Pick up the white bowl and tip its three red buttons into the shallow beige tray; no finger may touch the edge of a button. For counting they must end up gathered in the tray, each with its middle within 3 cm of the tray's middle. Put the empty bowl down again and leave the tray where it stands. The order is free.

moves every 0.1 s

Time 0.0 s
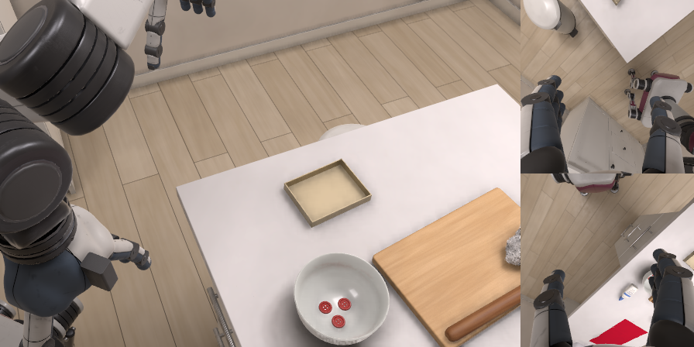C551 R458627307500600500537500593126t500425645i523574647m500574647r477574647e403562251 L469626424500600500463500407126t500576645i523426647m500426647r477426647e456581346

Lt500499500i500501500m500501500r500501500
L503502497500499501500t500491500i500509500m500509500r500509500
L507505492499497502500t500488500i500512500m500512500r500512500
L514510482498493504500t500489500i500511500m500511500r500511500
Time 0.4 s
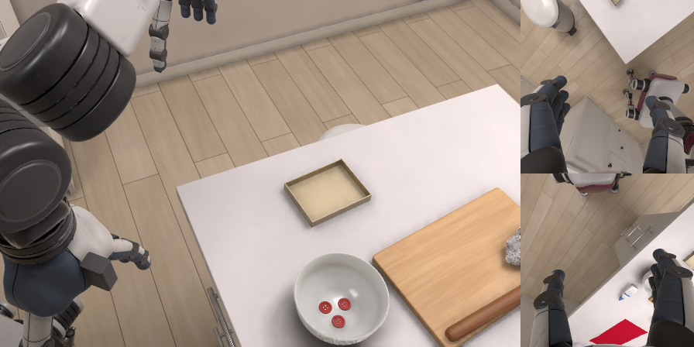C551 R458627307500600500537500593126t500425645i523574647m500574647r477574647e403562251 L471628421498600499466498406114t500567645i523436647m500436647r477436647e457582346

L521515472498489506500t500491500i500511500m500511500r500511500
L527520464497487509500t500493500i500511500m500511500r500511500e502520485
L531522461496485510500t500494500i500511500m500511500r500511500e496508487
L533523460496484510500t500494500i500511500m500511500r500511500e494496494
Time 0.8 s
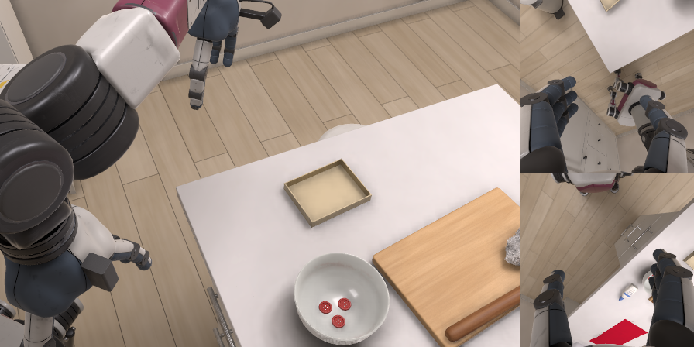C551 R458627308500600500537500593126t500425645i523574647m500574647r477574647e403562251 L483636406485599493486491401094t500559646i523448647m500448647r477448647e457589340

L532522459496484509500t500493499i500511500m500511500r500511500e494491499
L533523458496484509500t500492499i500511500m500511500r500511500e497490504
L533524458496483509500t500491499i500511500m500511500r500511500e501490510
L533524459496483509500t500491500i500512500m500512500r500512500e506493515
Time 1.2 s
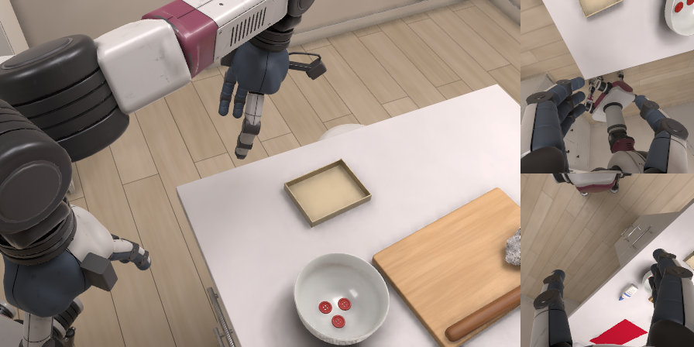C551 R458627307500600500537500593126t500425645i523574647m500574647r477574647e403562250 L496646388473595483512486402073t500551645i523460647m500460647r477460647e456586341

L533523459496484509500t500490500i500512500m500512500r500512500e509495519
L533523459495484509500t500490500i500512500m500512500r500512500e511497523
L533523459495484508500t500490500i500506500m500506500r500506500e514501526
L533524460496483508500t500489500i500505500m500505500r500505500e518511524
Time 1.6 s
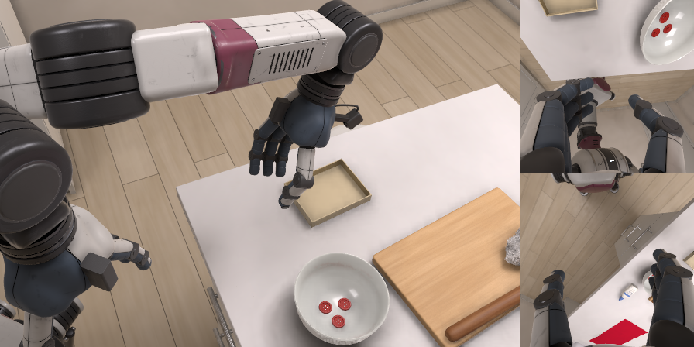C551 R458627307500600500537500593126t500425645i523574647m500574647r477574647e403562250 L510656370465589471536484408052t500541645i523472647m500472647r477472647e461585350

L532525461496483509500t500488500
L529529464496484509500t500488500
L526531469496486507500t500491498i500506498m500506498r500506498
L519526477496489505500t500497500i500501500m500501500r500501500
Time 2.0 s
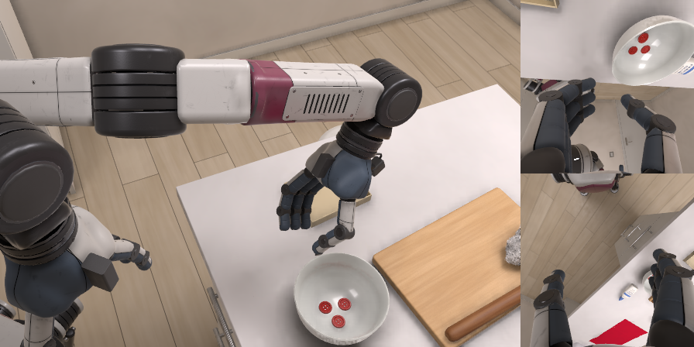C551 R458627307500600500537500593126t500425645i523574647m500574647r477574647e403562250 L521668356461583459556486419036t500529645i523476646m500476646r477476646e469598357

L512519485497492503500t500493498i500503499m500503499r500503499
L507511493498495502500t500499501i500498501m500498501r500498501
L503505498
hold
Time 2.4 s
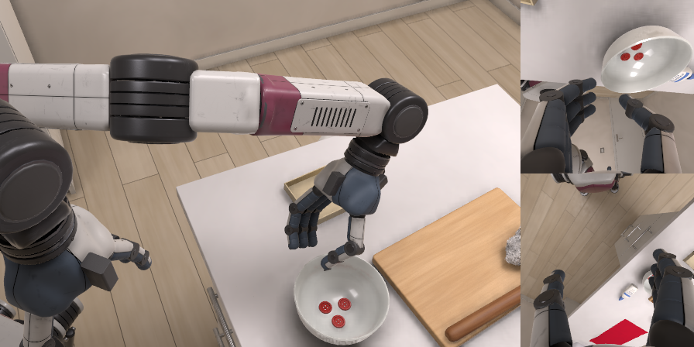C551 R458627307500600500537500593126t500425645i523574647m500574647r477574647e403562250 L524672353461581455561486422035t500527645i523475647m500475647r477475647e472604360

L500500500500500499500t500501500
Lt500499500i500501500m500501500r500501500
L500503500t500494500i500506500m500506500r500506500
L500508501t500495500
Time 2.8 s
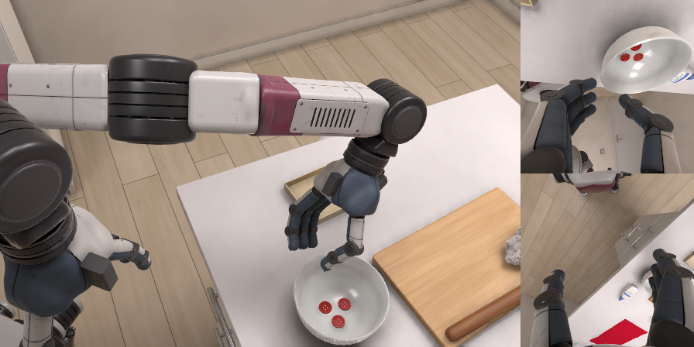C551 R458627307500600500537500593126t500425645i523574647m500574647r477574647e403562251 L524673353462581456561486422031t500525645i523477647m500477647r477477647e472604360

L501516501t500495500i500506500m500506500r500506500
L501523501t500495500i500506500m500506500r500506500
L501526501t500495500i500506500m500506500r500506500
L500524500t500495500i500506500m500506500r500506500
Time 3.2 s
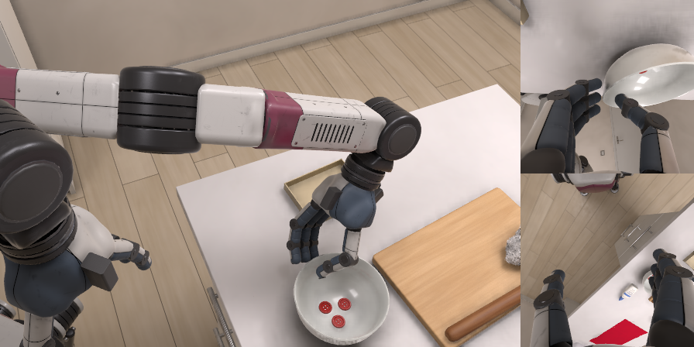C551 R458627307500600500537500593126t500425645i523574647m500574647r477574647e403562250 L524682353462581456561486422019t500520645i523484647m500484647r477484647e473609361

L500519500t500495500i500506500m500506500r500506500
L500513500t500495500i500506500m500506500r500506500
L500507501t500495500i500506500m500506500r500506500
L500503500t500495500i500506500m500506500r500506500
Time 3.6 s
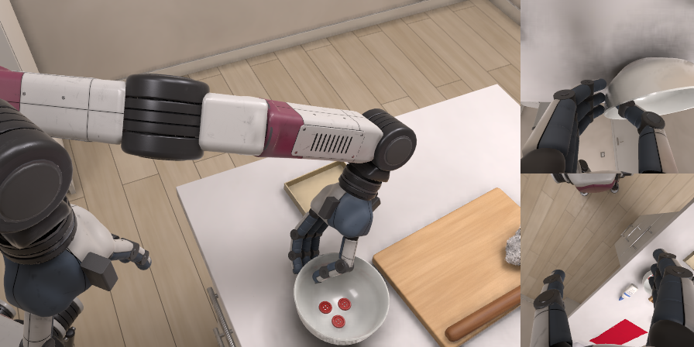C551 R458627307500600500537500593126t500425645i523574647m500574647r477574647e403562251 L524687353462581455561486422007t500515645i523491647m500490647r477491647e474612362

L500501500t500495500i500506500m500506500r500506500
Lt500495500m500501499
Lt500495500
Lt500499499m500503499
Lt500487493i500508496m500511496r500508496
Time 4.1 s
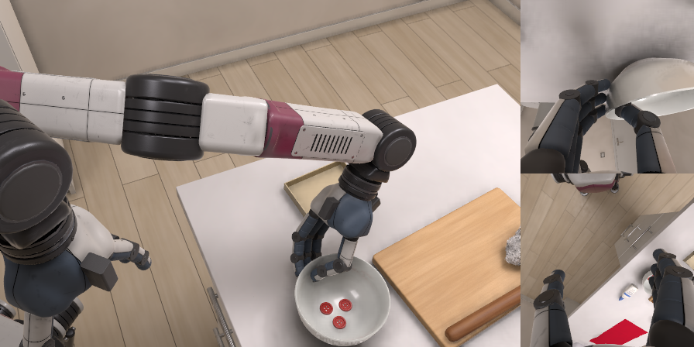C551 R458627307500600500537500593126t500425645i523574647m500574647r477574647e403562250 L524687353462581455561486422001t500511645i523496647m500492647r477495647e474612362

Lt500475485i500514492m500518492r500515492
Lt500468478i500518490m500521489r500519489
Li500515491
Lt500470480i500515492m500521490r500517491
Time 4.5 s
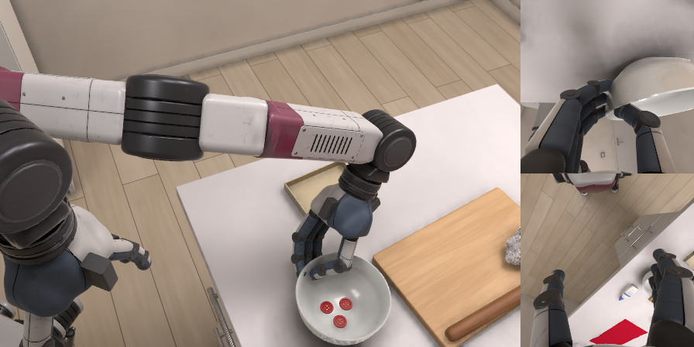C551 R458627307500600500537500593126t500425645i523574647m500574647r477574647e403562250 L524688353462581456561486422000t500508643i523499645m500494646r477498646e474612362

L501496501500500499500e499500497
L502492503500501498500
L505486509501503496500m500521489
L509480517502504493500
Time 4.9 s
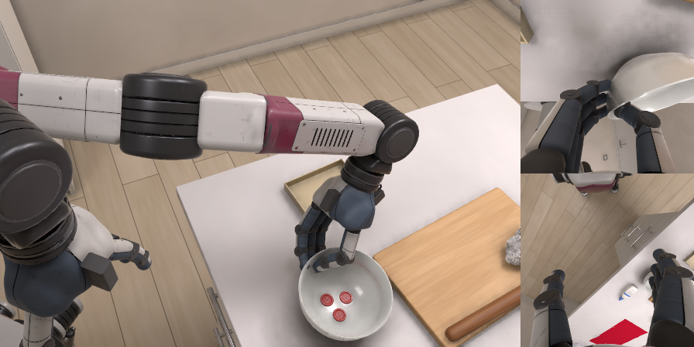C551 R458627307500600500537500593126t500425645i523574647m500574647r477574647e403562251 L526684356464583458558485420000t500509644i523498646m500494647r477499645e473611361

L514479526503506489500i500517490r500514492
L518482534503508485500
L520487539503509484500
L521489541504510484500
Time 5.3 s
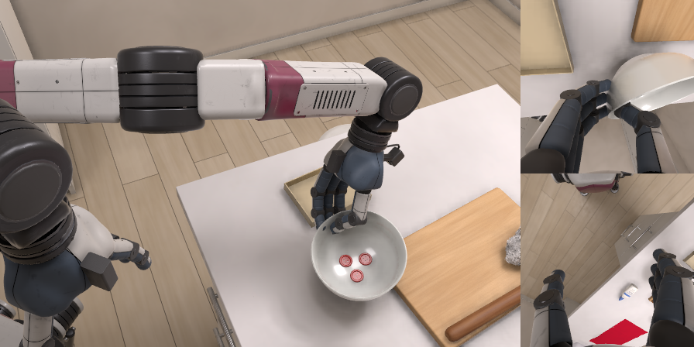C551 R458627307500600500537500593126t500425645i523574647m500574647r477574647e403562251 L533677371478591465545478413000t500509644i523498646m500494647r477499645e473605365

L520490541504510483500e500492510
L519490540504509483500
L518492540504509483500
L518494539504510483500
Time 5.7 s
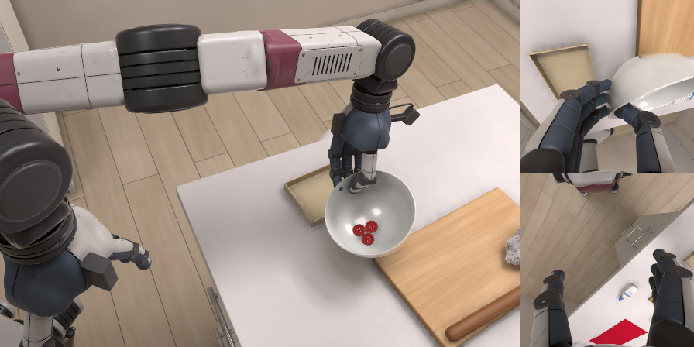C551 R458627308500600500537500593126t500425645i523574647m500574647r477574647e403562251 L542674388496596473526475407000t500509644i523498646m500494647r477499645e473601371

L516497538504510483500
L515499537504509483500
L515499537504509483500e500495512
L514500537504509483500
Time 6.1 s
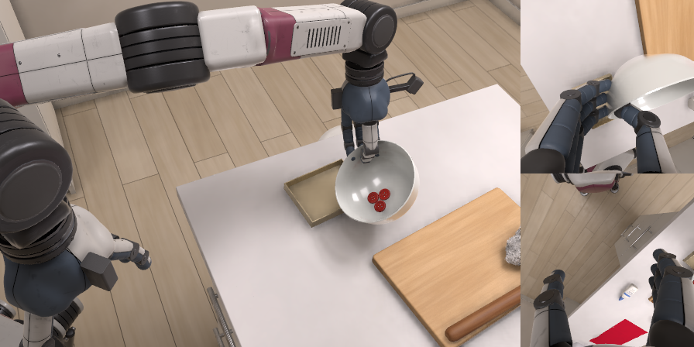C551 R458627308500600500537500593126t500425645i523574647m500574647r477574647e403561251 L549673404516596479507477403000t500509644i523498646m500494646r477499645e473598376

L513500536504509484500
L511500533504508485500
L508499526503507488500
L505499517502505492500
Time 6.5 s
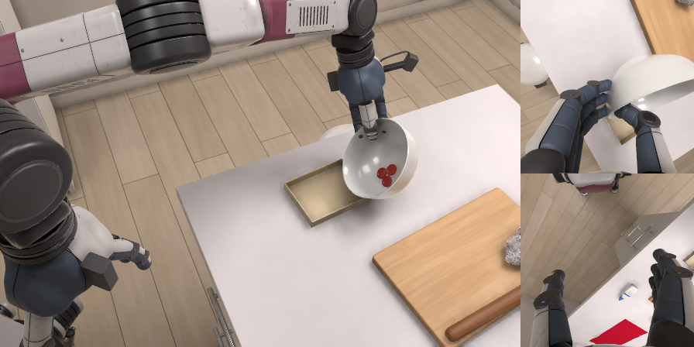C551 R458627307500600500537500593126t500425645i523574647m500574647r477574647e403561251 L553674417532593481492483402000t500509644i523498645m500494646r477498645e473596383

L503499509501502495500
hold
hold
L500499499499500500500
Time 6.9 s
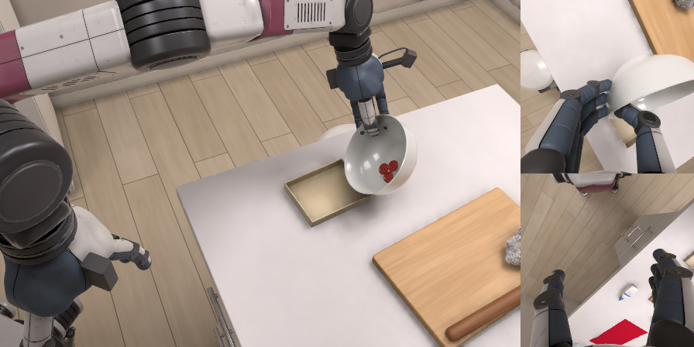C551 R458627308500600500537500593126t500425645i523574647m500574647r477574647e403561251 L554674418535592482490484402000t500509644i523498645m500494646r477498645e473596384

L500499500
L499499500499500499500
L496500499499500493500r500514493
L494501497500501488500
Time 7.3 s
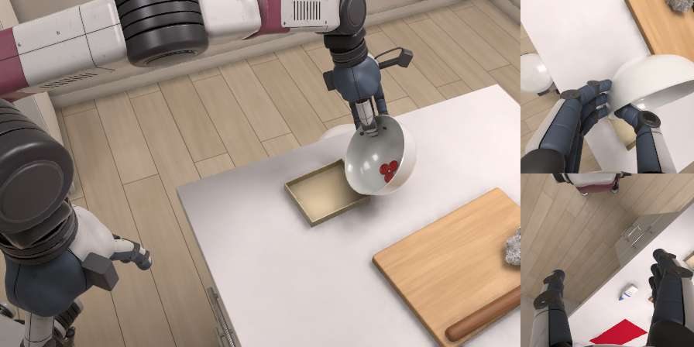C551 R458627307500600500537500593126t500425645i523574647m500574647r477574647e403561251 L553674418540590481489484402000t500509644i523498645m500494646r477498646e472594384

L491501497501501487500e492479493
L485502497501501487500e489476494
L463502494501501487500e480461497
L452499493501501489500e477458502
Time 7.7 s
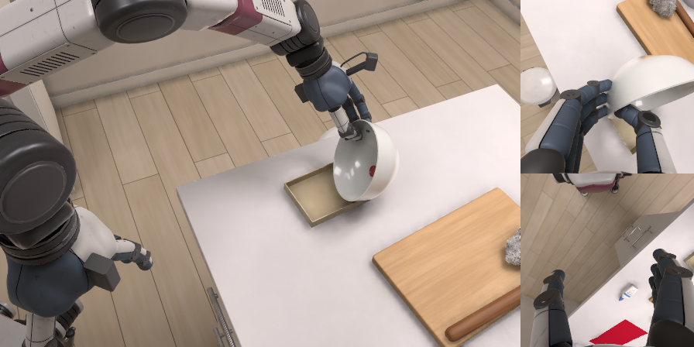C551 R458627308500600500537500593126t500425645i523574647m500574647r477574647e403562250 L543675416557581482485489402000t500509644i523499645m500494646r477498646e467582382

L488497498500501494500e493488505
L531500505e511519506
L534505505i500514492r500516491e513522506
L513501501500500499500e504507503
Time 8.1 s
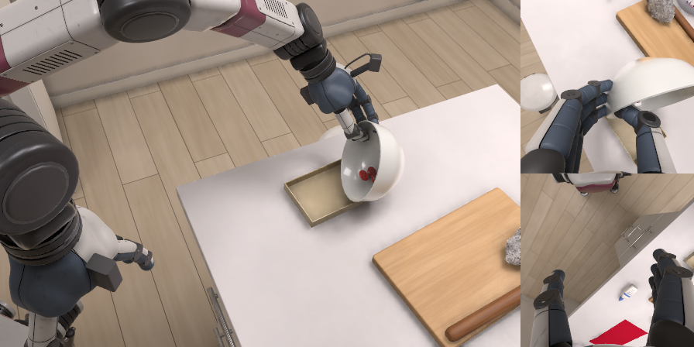C551 R459627308500600500537500593126t500425645i523574647m500574647r477574647e403562251 L550676417558579482484490402000t500509644i523499645m500494646r477497646e467583383

L497495500500500495500e497495503
L493497499500500491500e495491507
L491504499501500487500e493488511
L489504498502500483500
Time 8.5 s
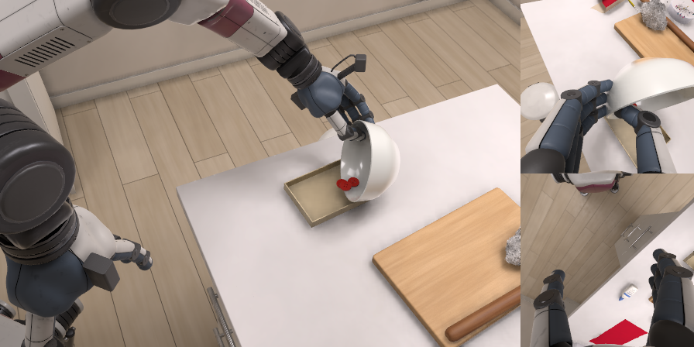C551 R458627308500600500537500593126t500425645i523574647m500574647r477574647e403561251 L547675416570570484483494402000t500509644i523499645m500494646r477497646e465580386

L486501497502500482500
L487500499502500483500
L490502499502500485500
L492501499501500487500
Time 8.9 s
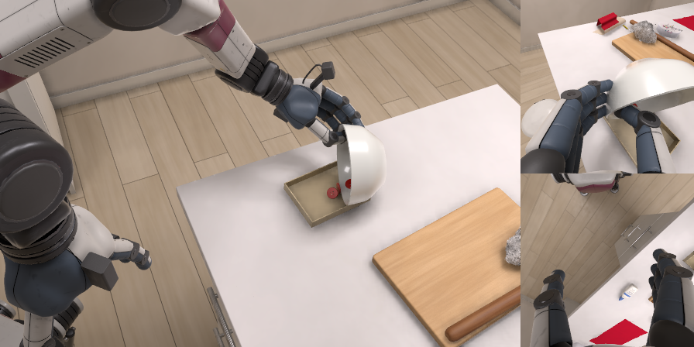C551 R458627308500600500537500593126t500425645i523574647m500574647r477574647e403561251 L542675416584552486483502402000t500509644i523500645m500494646r477497646e466580386

L492500499501500488500
L492499499501500489500
L492501499501500489500
L493502499501500489500
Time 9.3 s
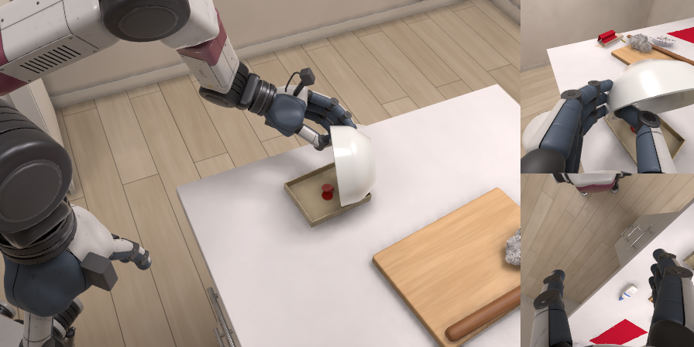C551 R458627307500600500537500593126t500425645i523574647m500574647r477574647e403561251 L539675415592538487484507402000t500509644i523500645m500494646r477497646e468584386

L494501499501500491500
L495500500500500494500
hold
L499500500499501498500i500513493m500522488r500517491
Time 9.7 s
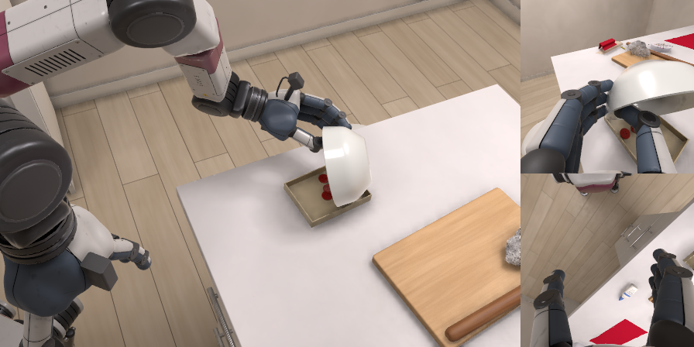C551 R458627308500600500537500593126t500425645i523574647m500574647r477574647e403561251 L538675415594531488484509402000t500509644i523500645m500494646r477497646e469587387

hold
hold
L502497500499500501500
L504494500499499503500
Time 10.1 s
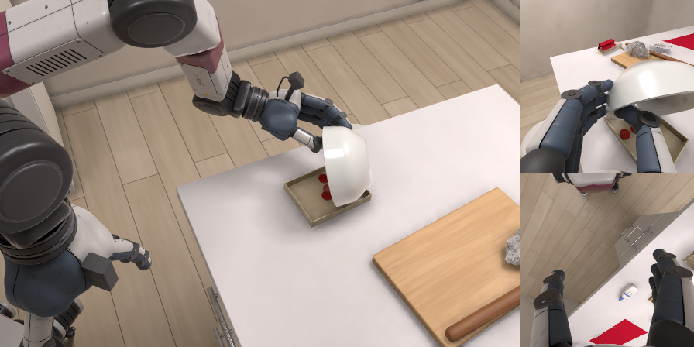C551 R458627307500600500537500593126t500425645i523574647m500574647r477574647e403561251 L538675415594532487484508402000t500509644i523500645m500494646r477497646e469587387

L508491499498499506500
L510489498496499510500
L510490498495498513500
L508492497494497515500
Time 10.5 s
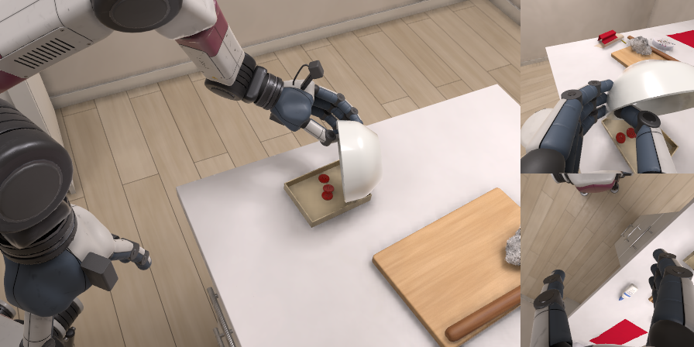C551 R458627308500600500537500593126t500425645i523574647m500574647r477574647e403561251 L542672415588545487485501401000t500509644i523500645m500494646r477497646e466581386

L507493495493496517500
L507494493492496517500
L504495490492496517500
L502497486492497517500e491488503
